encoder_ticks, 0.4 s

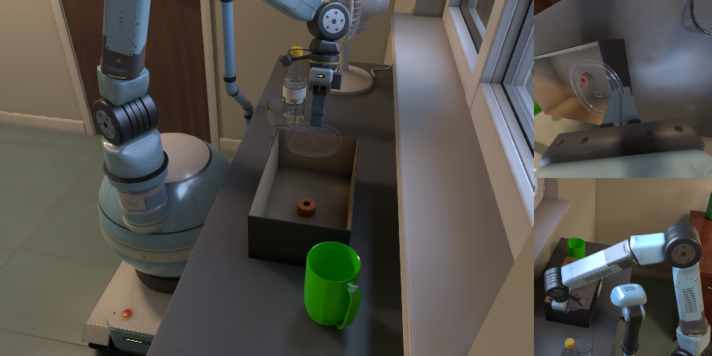R joints -60 12 37 112 -30 65 21, 216 524 132, 35 0 -94, -94 0 -35, 5. Camera 1160 586 693, -77 -15 -62, -20 98 1
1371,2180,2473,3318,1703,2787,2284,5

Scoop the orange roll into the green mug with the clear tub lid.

1373,2181,2474,3320,1708,2782,2280,20
